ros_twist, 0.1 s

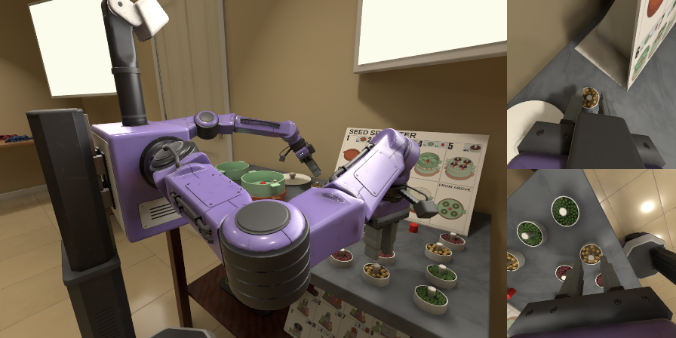R 375 -511 77, 0 0 -100, -98 21 0, 32. L 712 -82 83, 36 -45 -82, -78 -63 0, 32. Base. Camera -106 -715 396, 58 76 -28, 79 -61 -4

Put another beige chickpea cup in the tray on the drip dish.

right_twist: {linear: {x: 0.000, y: 0.000, z: 0.000}, angular: {x: 0.00, y: 0.00, z: 0.00}}
right_gripper: {position: 0.032}
left_twist: {linear: {x: 0.001, y: -0.001, z: -0.066}, angular: {x: 0.00, y: 0.00, z: 0.00}}
left_gripper: {position: 0.032}
cmd_vel: {linear: {x: 0.000, y: 0.000}, angular: {z: 0.00}}
